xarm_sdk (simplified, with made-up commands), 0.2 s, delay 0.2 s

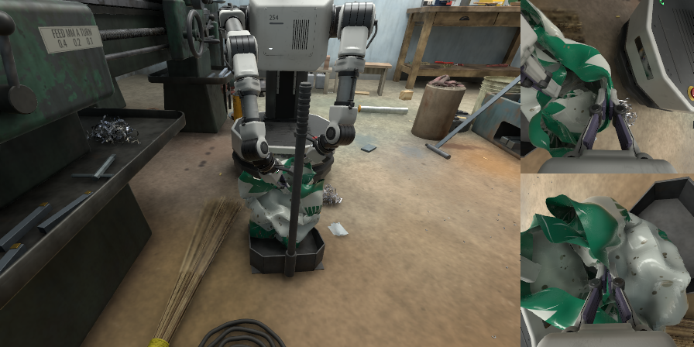R 543 21 213, -26 49 -83, 81 -36 -46, 1. L 464 69 282, -49 -46 -75, -87 34 36, 2. Camera 1303 -1 733, -85 -8 -52, -10 100 0
right.set_servo_cartesian([542.6, 20.5, 212.8, -150.9, -17.7, 56.8])
right.set_gripper_position(5)
left.set_servo_cartesian([463.7, 68.9, 281.8, 154.5, -34.3, -96.6])
left.set_gripper_position(19)

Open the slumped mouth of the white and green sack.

right.set_servo_cartesian([571.3, -9.5, 237.1, -154.0, -20.0, 56.0])
right.set_gripper_position(0)
left.set_servo_cartesian([459.3, 75.3, 285.5, 154.6, -34.2, -96.6])
left.set_gripper_position(0)
